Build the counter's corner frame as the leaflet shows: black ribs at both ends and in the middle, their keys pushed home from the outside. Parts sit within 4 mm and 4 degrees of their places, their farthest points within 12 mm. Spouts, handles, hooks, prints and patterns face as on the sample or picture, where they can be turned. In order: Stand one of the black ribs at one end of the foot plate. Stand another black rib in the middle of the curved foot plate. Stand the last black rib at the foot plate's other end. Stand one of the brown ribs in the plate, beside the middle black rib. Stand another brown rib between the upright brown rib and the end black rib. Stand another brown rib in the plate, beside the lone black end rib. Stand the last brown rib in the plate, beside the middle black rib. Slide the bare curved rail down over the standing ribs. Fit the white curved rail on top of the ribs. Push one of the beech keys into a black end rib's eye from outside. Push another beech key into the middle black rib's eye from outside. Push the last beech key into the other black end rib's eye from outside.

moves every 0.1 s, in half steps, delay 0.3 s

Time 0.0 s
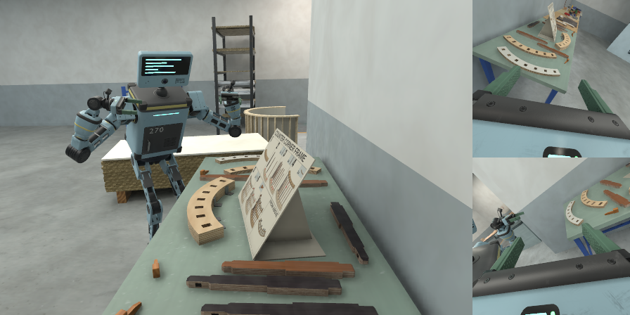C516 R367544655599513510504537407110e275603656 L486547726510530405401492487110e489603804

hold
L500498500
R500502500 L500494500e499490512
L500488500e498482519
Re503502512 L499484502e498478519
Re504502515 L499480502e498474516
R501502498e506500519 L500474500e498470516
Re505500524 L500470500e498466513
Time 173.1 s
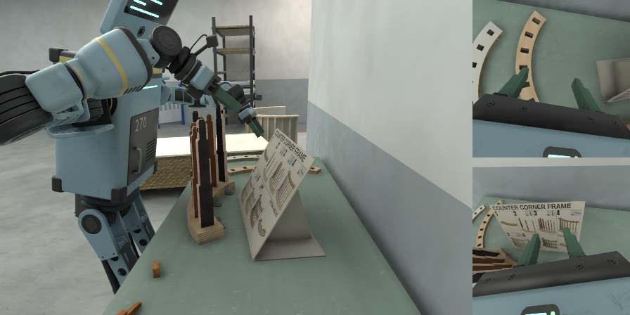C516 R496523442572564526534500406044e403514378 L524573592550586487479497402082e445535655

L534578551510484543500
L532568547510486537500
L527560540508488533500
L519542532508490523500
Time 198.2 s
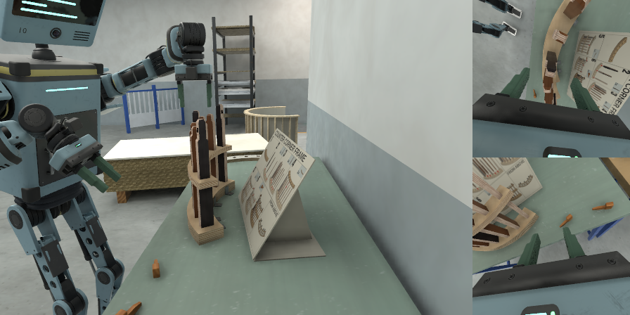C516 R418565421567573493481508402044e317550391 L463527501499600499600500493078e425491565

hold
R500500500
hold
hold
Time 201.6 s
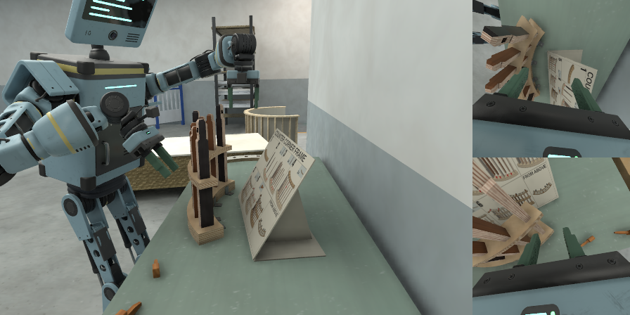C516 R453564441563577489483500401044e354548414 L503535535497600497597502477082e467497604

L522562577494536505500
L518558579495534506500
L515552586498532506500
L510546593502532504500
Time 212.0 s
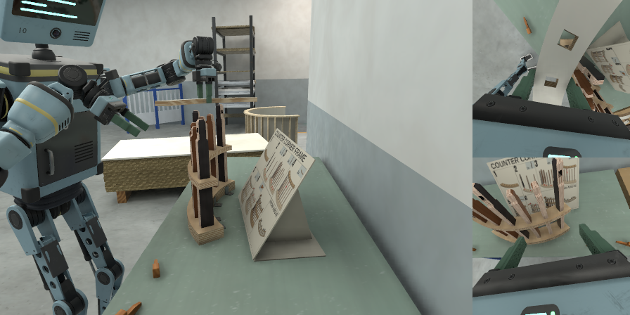C516 R432537465580560505510494401100e360547409 L462526559500600493565495424056e422497621

R525458576496488489500 L487466408500464500500
R521460566496490489500 L499480404502464501500e505464414
R515472546497494490500 L512500401504464501500e500464403
R508482529499496494500 L521510398506462499500e500480393
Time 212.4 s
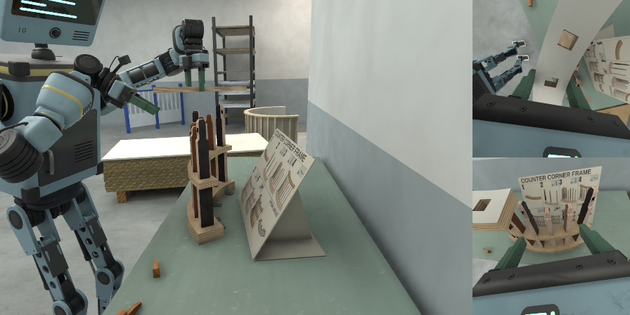C516 R438526484584554511519489402100e372541421 L456515540500600493584496445056e424487605

R503494512 L524520398506462499500e501498386
L525522404506466499500e492504384
L520526420504472501500
L516528439503478500500
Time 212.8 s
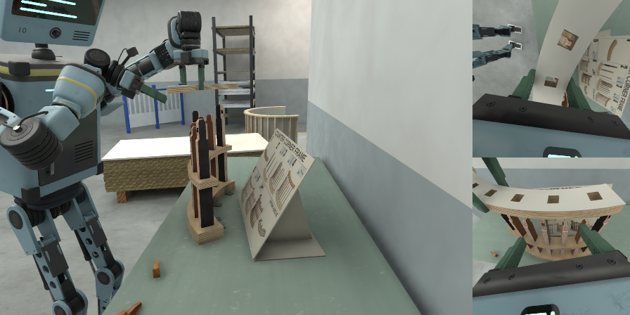C516 R441521493586549513523487403100e377539426 L459516518500600497596499472056e425483581

L511530466501486498500
L505528486501494498500
L502520497
L500514500
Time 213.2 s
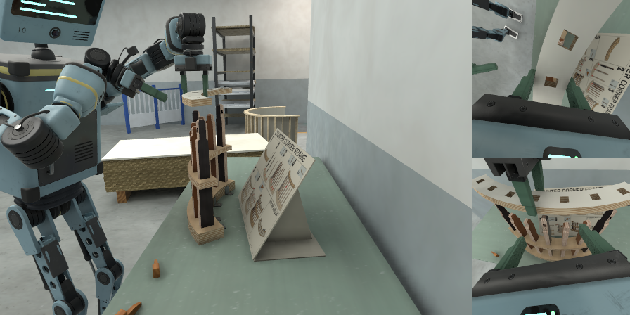C516 R441521493586549513523487403100e376538426 L463522501499600500600501492056e423486564

hold
hold
L500498500
hold
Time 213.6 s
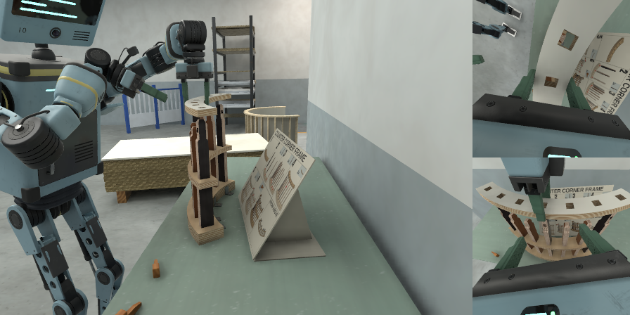C516 R441521493586549513523487404100e376538426 L464526501500600500600500493056e424488564

hold
L499500502
L497502500
L497504500
L497506500497500500500
L497506500
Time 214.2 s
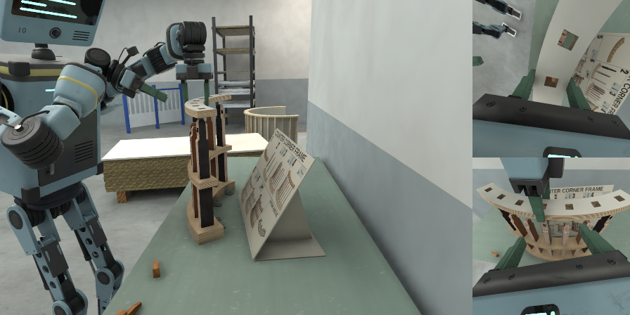C516 R441521493586549513523487404100e376538426 L464526501500600500600500493056e424488564

L496506502
L496510499500502500500
L497512500
L500512500
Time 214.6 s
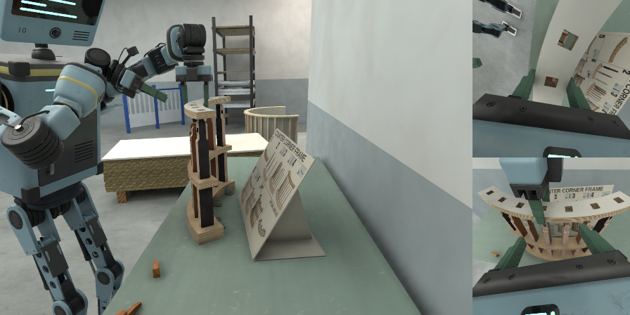C516 R441521493586549513523487404100e376538426 L463528501499600499600500493056e424488566

L500512500
L500510500
L499506502
hold
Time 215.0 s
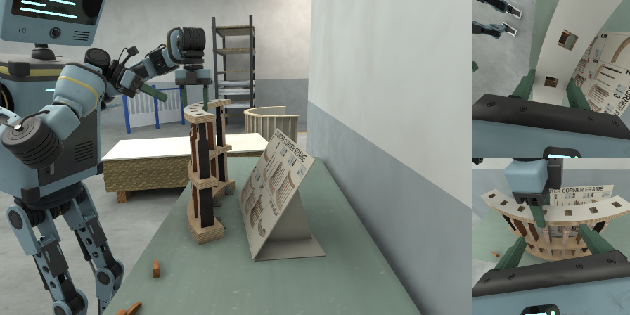C516 R441521493586549513523487404100e376538426 L463530501499600499600501492056e425489567

hold
L500498500
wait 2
L500502500
L500506500
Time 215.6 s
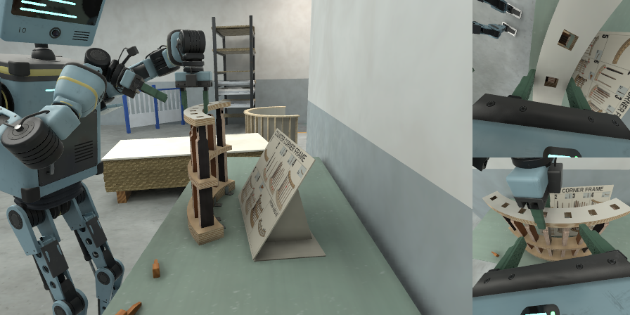C516 R441521493586549513523487404100e376538426 L463532501499600499600501492056e425490567

L500512500
L500516500498500499500
L500518500
L499516502
L499514502
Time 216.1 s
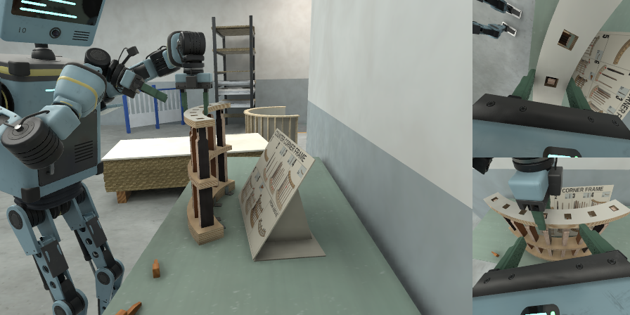C516 R441521493586549513523487404100e376538426 L463534501499600499600501492056e426491568

L500516500
L500518500
L500518500
L500516500
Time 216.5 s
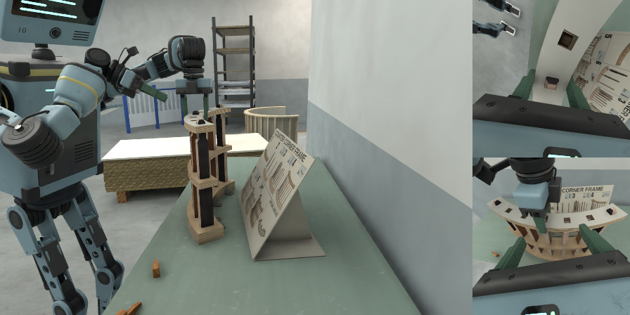C516 R441521493586549513523487404100e376538426 L463538501500600498600500492056e427493569

L500516500
L500512500
L499508502
hold
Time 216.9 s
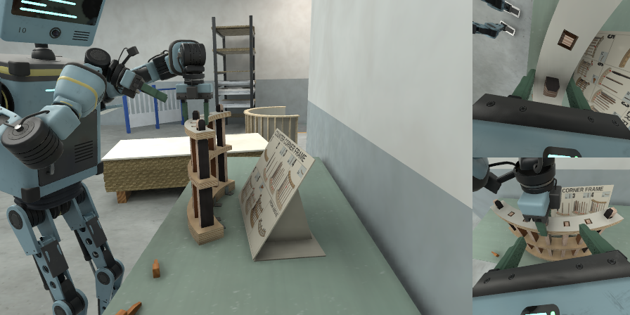C516 R441521493586549513523487404100e376538426 L463542501500600498600500492056e428495569

L500510500
hold
hold
L500504500
